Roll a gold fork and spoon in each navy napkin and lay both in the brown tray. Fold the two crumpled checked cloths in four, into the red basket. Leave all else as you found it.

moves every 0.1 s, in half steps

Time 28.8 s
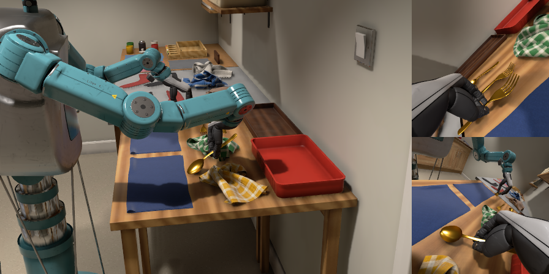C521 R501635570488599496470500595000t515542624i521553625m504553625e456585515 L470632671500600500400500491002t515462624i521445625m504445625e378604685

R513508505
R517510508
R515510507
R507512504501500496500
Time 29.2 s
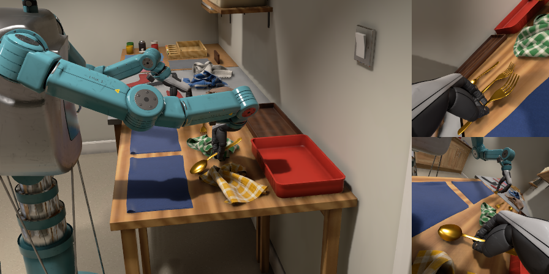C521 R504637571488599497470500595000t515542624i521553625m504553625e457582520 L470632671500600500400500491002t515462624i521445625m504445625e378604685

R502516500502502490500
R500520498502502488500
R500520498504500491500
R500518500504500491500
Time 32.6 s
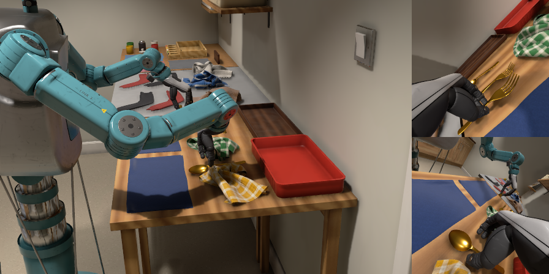C521 R494638567500600500470500596048t515515624i521578625m504578626e449593502 L470633670500600500400500491002t515462624i521445625m504445625e378604685

R471500490
R483500494
R494500499
hold
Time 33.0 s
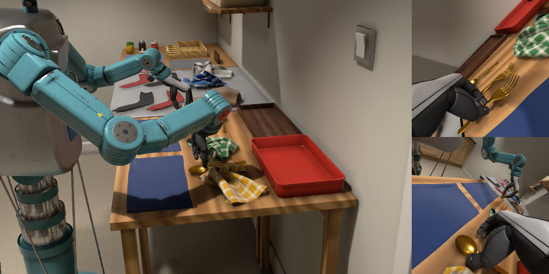C521 R490638566500600500470500596048t515515624i521578625m504578626e447595498 L470632671500600500400500491002t515462624i521445625m504445625e378604685

hold
R497504495502494500500
R494508491506490501500
R490510488509488504500
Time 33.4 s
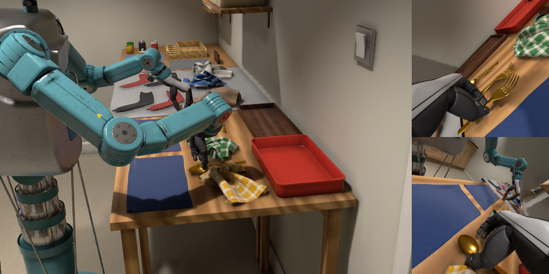C521 R489639565499600503466497594048t515515624i521578625m504578626e447595498 L470632671500600500400500491002t515462624i521445625m504445625e378604685

R490510488509488504500
R493512493
R498516498
R500518500
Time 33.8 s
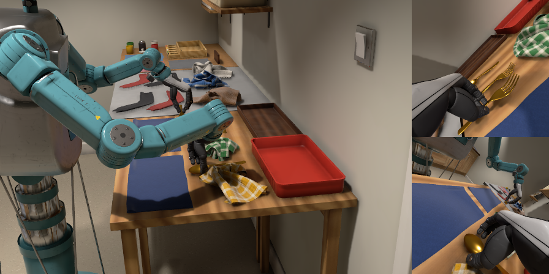C521 R488642564498600507462493592048t515515624i521578625m504578626e446596497 L470632671500600500400500491002t515462624i521445625m504445625e378604685

R500516500
R500510500
hold
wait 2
R498500500t500505500i500495500m500494499
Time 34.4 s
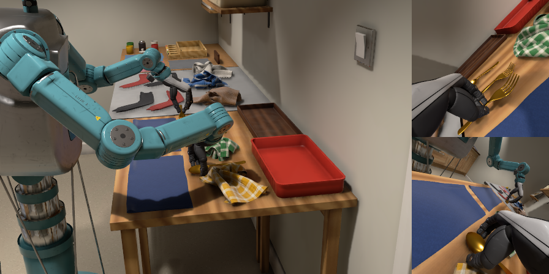C521 R488644564498600506462493592048t515515624i521578625m504578626e445597498 L470632671500600500400500491002t515462624i521445625m504445625e378604685

R498500502500498502500
Rt500505500m500495500
Rt500504500i500496500m500496500
Rt500504500i500496500m500496500
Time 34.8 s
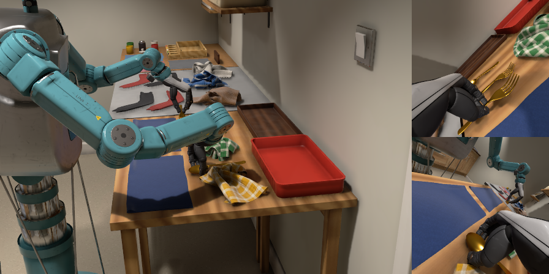C521 R488644564497600506461493592038t515520624i521573625m504572625e446597498 L470632671500600500400500491002t515462624i521445625m504445625e378604685

Rt500504500m500495500
Rt500504500i500496500m500495500 Lt500482493i499513495
Rt500499500i500496500m500495500
Ri500496500m500495500
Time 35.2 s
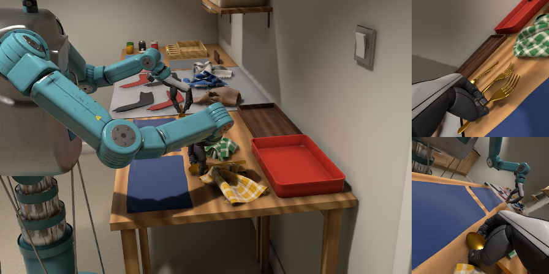C521 R488644564497600506461493592029t515523624i521568625m504566625e446597498 L470632671500600500400500491002t514462624i521446625m504444625e378604685

Ri500496500m500495500
Ri500496500m500495500
Ri500496500m500495500
Ri500496500m500495500
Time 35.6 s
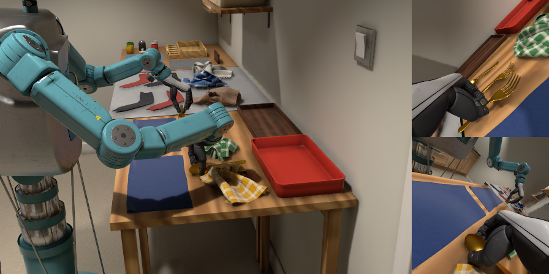C521 R488644564497600506461493592026t515521624i521563625m504561625e446597498 L470632671500600500400500491002t514462624i521446625m504444625e378604685

Ri500496500m500495500
Ri500496500m500494500
Ri500496500m500494500
Ri500496500m500494499
